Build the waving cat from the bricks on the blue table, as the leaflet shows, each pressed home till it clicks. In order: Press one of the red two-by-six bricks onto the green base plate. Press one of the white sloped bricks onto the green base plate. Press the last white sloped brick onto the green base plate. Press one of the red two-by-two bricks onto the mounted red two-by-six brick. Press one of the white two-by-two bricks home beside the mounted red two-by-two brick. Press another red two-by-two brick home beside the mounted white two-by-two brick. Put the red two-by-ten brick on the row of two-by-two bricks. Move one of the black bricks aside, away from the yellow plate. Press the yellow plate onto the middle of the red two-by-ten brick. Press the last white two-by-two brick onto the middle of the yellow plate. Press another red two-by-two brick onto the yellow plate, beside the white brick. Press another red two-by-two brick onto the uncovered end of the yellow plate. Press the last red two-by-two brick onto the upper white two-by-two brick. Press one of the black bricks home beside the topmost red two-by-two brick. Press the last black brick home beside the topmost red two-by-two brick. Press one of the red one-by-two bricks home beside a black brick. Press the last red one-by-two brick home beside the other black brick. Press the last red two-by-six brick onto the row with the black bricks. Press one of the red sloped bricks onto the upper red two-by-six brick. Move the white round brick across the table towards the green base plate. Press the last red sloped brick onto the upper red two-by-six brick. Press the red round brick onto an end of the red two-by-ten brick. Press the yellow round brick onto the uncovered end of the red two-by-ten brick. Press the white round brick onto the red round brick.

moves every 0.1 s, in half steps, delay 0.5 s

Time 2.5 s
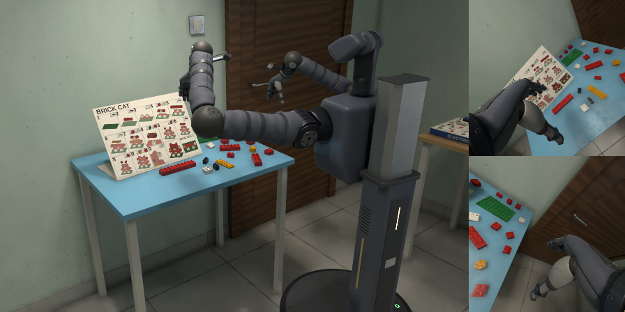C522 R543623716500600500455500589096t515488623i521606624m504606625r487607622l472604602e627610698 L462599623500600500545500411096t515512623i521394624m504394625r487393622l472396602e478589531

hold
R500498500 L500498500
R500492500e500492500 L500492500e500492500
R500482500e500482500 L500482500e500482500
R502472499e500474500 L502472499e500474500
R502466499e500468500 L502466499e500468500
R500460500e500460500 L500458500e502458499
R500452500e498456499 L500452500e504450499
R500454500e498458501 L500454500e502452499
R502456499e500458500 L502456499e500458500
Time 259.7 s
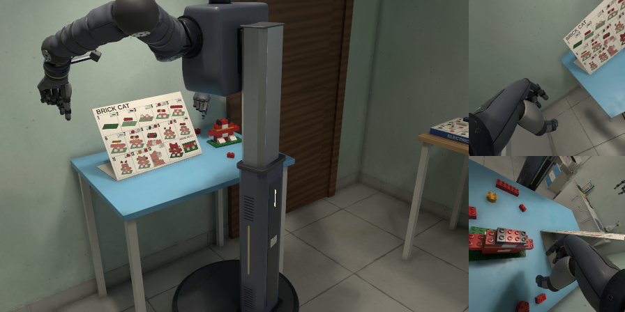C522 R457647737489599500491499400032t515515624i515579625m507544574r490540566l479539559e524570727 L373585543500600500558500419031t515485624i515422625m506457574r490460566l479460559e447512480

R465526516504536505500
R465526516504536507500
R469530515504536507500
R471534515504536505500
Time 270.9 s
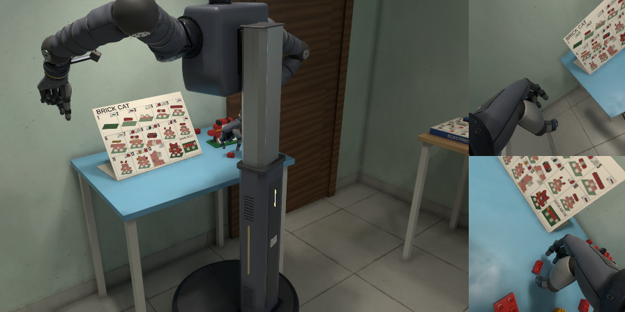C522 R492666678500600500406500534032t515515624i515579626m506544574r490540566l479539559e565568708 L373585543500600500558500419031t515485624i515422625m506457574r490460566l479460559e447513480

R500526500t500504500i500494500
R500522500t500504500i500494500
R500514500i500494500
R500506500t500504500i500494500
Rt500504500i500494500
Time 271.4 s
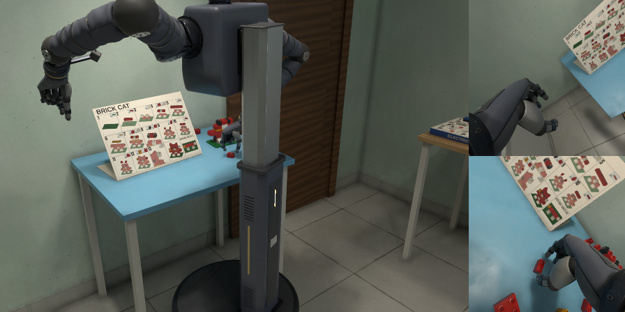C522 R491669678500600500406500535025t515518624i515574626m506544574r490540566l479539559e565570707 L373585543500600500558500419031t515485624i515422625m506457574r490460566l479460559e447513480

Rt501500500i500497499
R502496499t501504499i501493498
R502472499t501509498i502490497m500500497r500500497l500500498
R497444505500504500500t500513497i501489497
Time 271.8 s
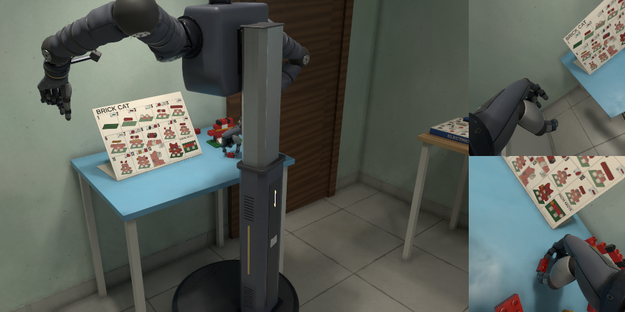C522 R491673678500600500406500535018t515523624i515567626m506544574r490540566l479539559e565573705 L373585543500600500558500419031t515485624i515422625m506457574r490460566l479460559e447513480

R490428524500516500500m500500497r500500497l501500497
R481422543500526500500i501489497m500500497r500500497
R475426559500530500500t501512498m500500497r500500497l501501498
R470434571500532500500m500500497r500500497l500500498
R468444578500532500500
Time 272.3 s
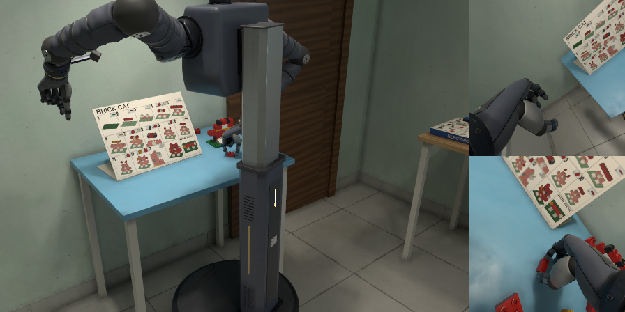C522 R492671678500600500406500535017t515522624i516565625m506544573r490540565l479539559e565571706 L373585543500600500558500419031t515485624i515422625m506457574r490460566l479460559e447513480

R465450581500532500500m500500497r500500497l500500498
R464458585500532500500
R465466587502532499500
R465478587502530499500m500500497r499501498l500501498
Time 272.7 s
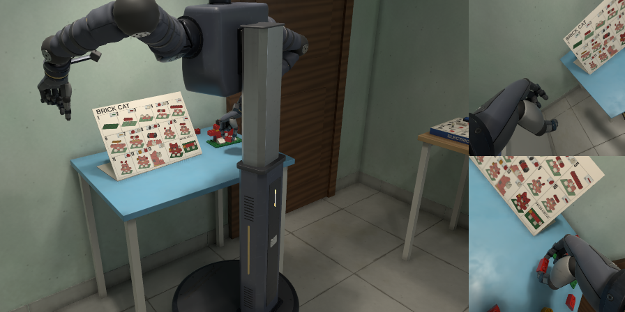C522 R488655686500600500414500550016t515523624i515565625m506544569r490540561l479540556e564560713 L373585543500600500558500419031t515485624i515422625m506457574r490460566l479460559e447513480

R466488585500528500500
R473504566500522500500e488526501
R481516543500512500500m500501499r500502499l500501499
R491514519
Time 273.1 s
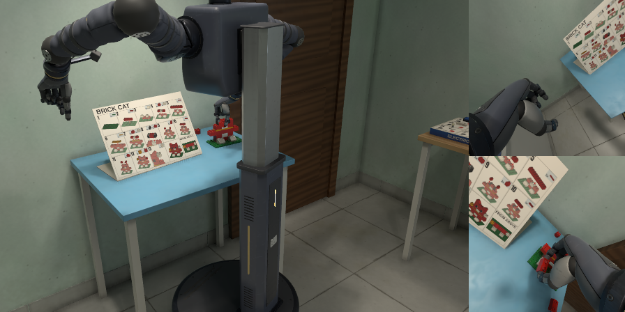C522 R481644704500600500428500570016t515523624i515565625m506544566r491540558l479540553e560552718 L373585543500600500558500419031t515485624i515422625m506457574r490460566l479460559e447513480

hold
hold
hold
R498510501t501514497i502486496
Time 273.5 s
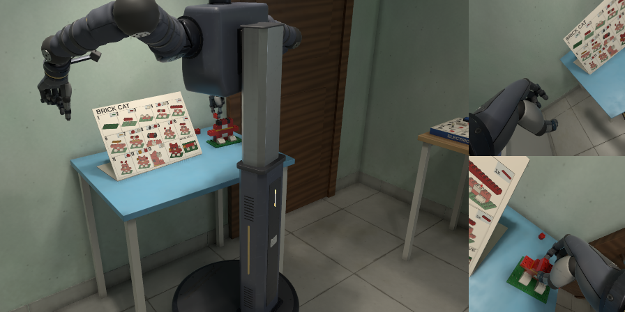C522 R474641721500600500444500583016t515523624i515565625m506544563r490541557l478541552e557555719 L373585543500600500558500419031t515485624i515422625m506457574r490460566l479460559e447513480

R499520502t501517496i502484495
R501524504t502518496i503483495
R503524503
R502520501
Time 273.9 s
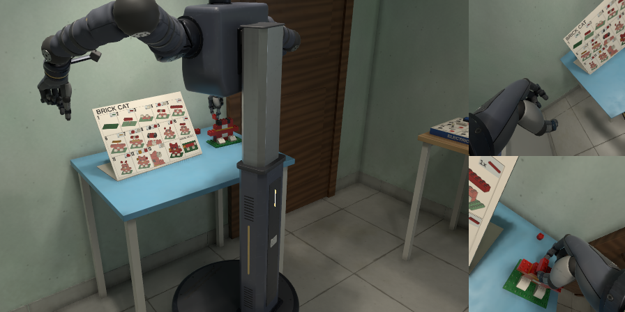C522 R473643724500600500445500584017t515523624i515565625m506545562r490542556l478542551e557557719 L373585543500600500558500419031t515485624i515422625m506457574r490460566l479460559e447513480

R502514501
R501510502
R501508502
hold
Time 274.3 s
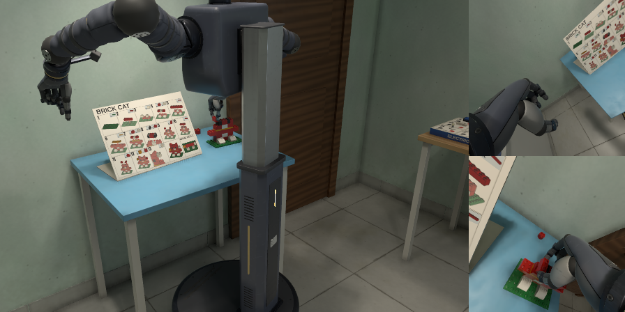C522 R473647724500600500445500584016t515524624i515565625m506545562r490543556l478542551e557560718 L373585543500600500558500419031t515485624i515422625m506457574r490460566l479460559e447513480

hold
R501504502500504500500
R503504503500506500500
hold
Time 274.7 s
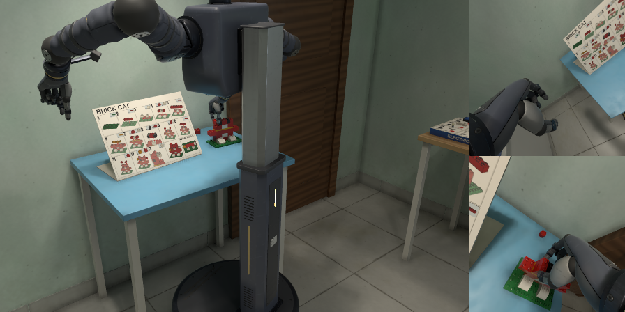C522 R473650724500600500445500584016t515524624i516565626m506545562r490543556l478542551e557563717 L373585543500600500558500419031t515485624i515422625m506457574r490460566l479460559e447513480

hold
hold
R500504500
R501508502
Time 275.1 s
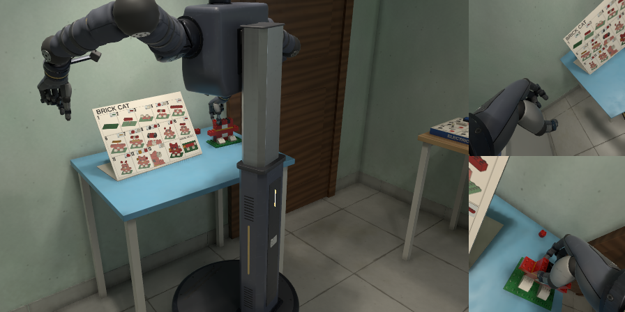C522 R473650724500600500447500585016t515524624i516565626m506545562r490543556l478542551e557563717 L373585543500600500558500419031t515485624i515422625m506457574r490460566l479460559e447513480

R501512502
R502516501
R502516501
hold
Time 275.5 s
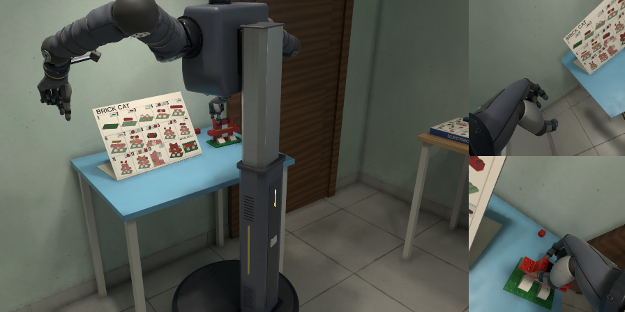C522 R473650725500600500447500585016t516524624i516565626m506545562r490543556l478542551e557563717 L373586543500600500558500419031t515485624i515422625m506457574r490460566l479460559e447513480

hold
R501508502
R501504502
hold
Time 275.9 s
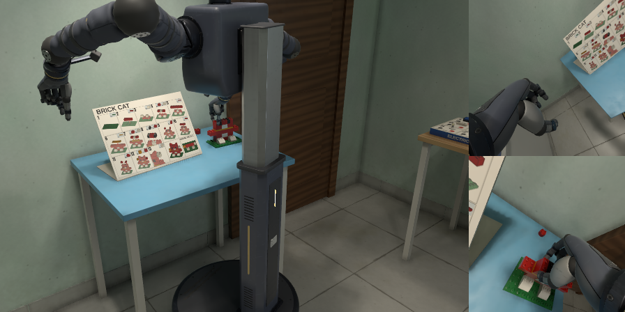C522 R473652725500600500447500585016t515524624i516565626m506545562r490543556l478542551e557565716 L373585543500600500558500419031t515485624i515422625m506457574r490460566l479460559e447513480

hold
hold
R500504500t501509498i501492498
R500502500t500499500i500499500
Rt500498500i500501500
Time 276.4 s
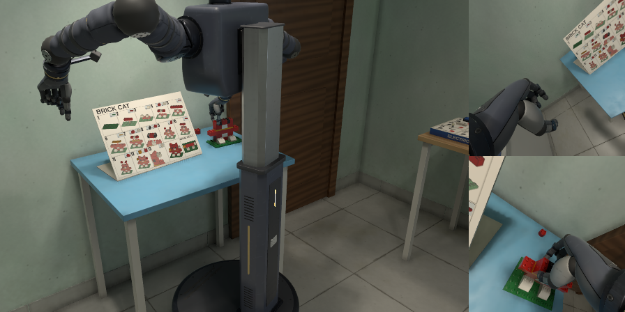C522 R473651725500600500447500585016t515524624i516565626m506545562r490543556l478542551e557565716 L373586543500600500558500419031t515485624i515422625m506457574r490460566l479460559e447513480

R502500499t500497500i500503500
Rt500497500i500504500
R500496500t500493500i500510500m500499503r500499502l500499501
R500480500i500511500m500499507r500497503l501497503
R500466500i499508500m500498507r500498506l501498505
R500476500m500499507r500499504
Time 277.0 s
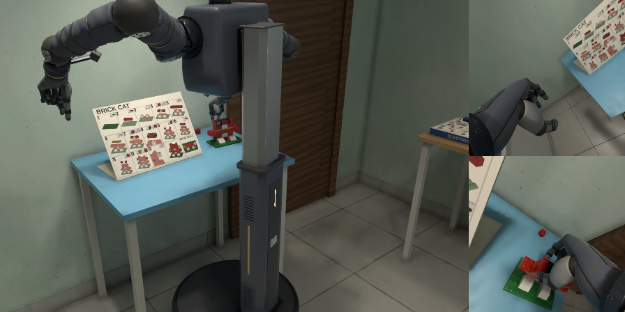C522 R473651725500600500447500585019t515522624i516566626m506545563r490543556l478542551e557565716 L373585543500600500558500419031t515485624i515422625m506457574r490460566l479460559e447513480

R500492500m500500505r500500503l500500502
Rr500500502l500500502
Rm500501502r500500502
Rr500500502
